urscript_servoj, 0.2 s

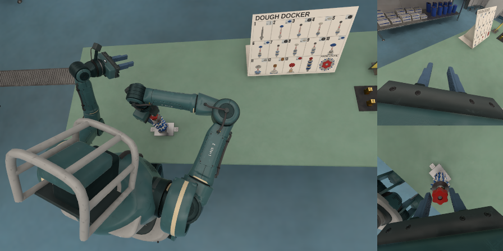R joints 95 11 -83 107 -83 95 18, 341 32 204, 0 1 -100, 98 -20 -1, 44. L joints 37 18 2 119 45 -98 172, 535 202 273, 71 -44 -55, -54 -84 -1, 36. Torso joints 396. Base. Camera 101 -316 1074, 26 21 -94, 29 -95 -13
servoj([1.6573, 0.1886, -1.4569, 1.8655, -1.4479, 1.6625, 0.3204]) # right
rq_move(154) # right
servoj([0.6388, 0.3171, 0.0287, 2.0702, 0.7805, -1.7069, 3.0024]) # left
rq_move(170) # left
set_torso([0.396])
set_base([0.000, 0.000, 0.0000])

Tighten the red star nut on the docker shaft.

servoj([1.6381, 0.1847, -1.4387, 1.8622, -1.4589, 1.6844, -0.1758]) # right
